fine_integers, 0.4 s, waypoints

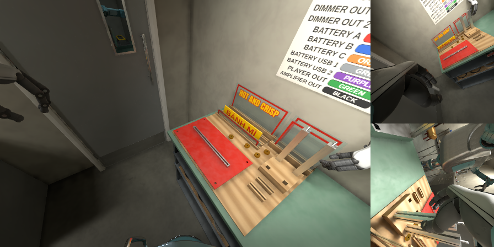R 370 -532 207, 43 25 -87, -51 86 0, 44, tips 15 17 124, 21 76 125, 4 76 125. L 358 362 450, 0 0 -100, -76 65 0, 30, tips 15 -25 124, 21 -69 126, 4 -69 125. Base. Head 0 45. Camera 120 0 646, 71 0 -70, 0 -100 0
37010,-53219,20712,-6901,25371,1859,4373,1515,1732,12409,2110,7614,12539,360,7595,12541,35792,36205,44976,13187,-28480,43,2954,1513,-2459,12407,2123,-6919,12568,377,-6907,12487,0,0,0,9,7795

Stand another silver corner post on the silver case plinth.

37752,-52656,19610,-6893,25372,1840,3865,1515,2032,12409,2110,7364,12539,362,7447,12539,35797,36195,44987,13186,-28477,40,2988,1491,-2454,12446,2125,-6949,12523,425,-6921,12466,-2,-4,1,32,7788
